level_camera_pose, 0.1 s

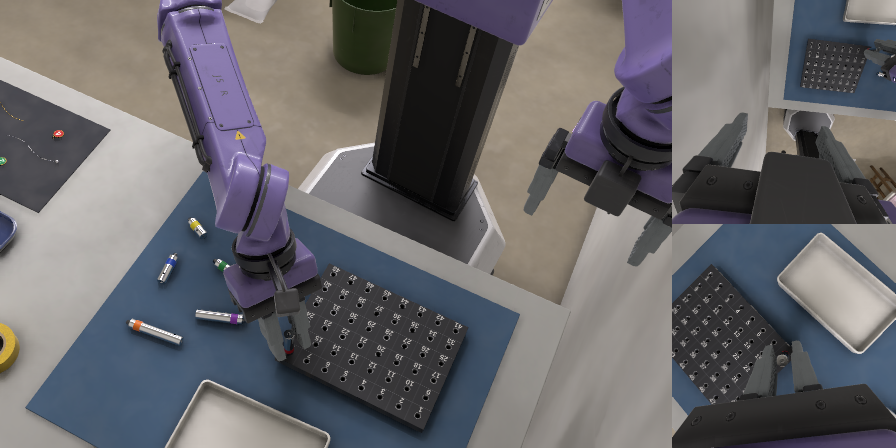R -8 858 382, 20 91 -36, -87 -1 -50, 23. L 270 593 391, 0 100 0, -86 0 51, 94. Camera 912, 5 84 54, 100 -6 0
R498714346520591464413499450023 L568648348500600500414500551094

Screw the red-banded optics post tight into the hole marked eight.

R498714346532591473436500423023
